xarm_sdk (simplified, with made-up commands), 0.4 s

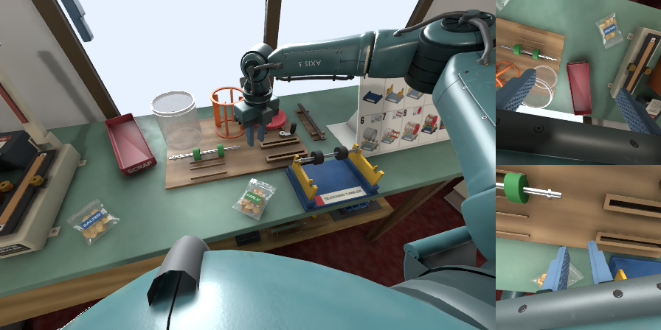R 520 -154 105, -1 0 -100, 34 -94 0, 26. L 495 184 395, 0 0 -100, 0 100 0, 110. Base. Head -15 48. Camera 105 -20 478, 65 -17 -74, -26 -97 0
right.set_servo_cartesian([519.8, -154.4, 104.9, -179.8, 0.3, 20.1])
right.set_gripper_position(203)
left.set_servo_cartesian([494.7, 184.1, 394.7, 180.0, 0.1, -180.0])
left.set_gripper_position(850)
base.move(0.0, 0.0, 0.0)
head.move(-14.9, 48.1)

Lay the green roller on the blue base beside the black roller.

right.set_servo_cartesian([533.2, -117.1, 100.2, -179.8, 0.0, 37.7])
left.set_servo_cartesian([494.7, 184.3, 394.9, 180.0, 0.1, -180.0])
base.move(0.0, -0.1, 0.0)
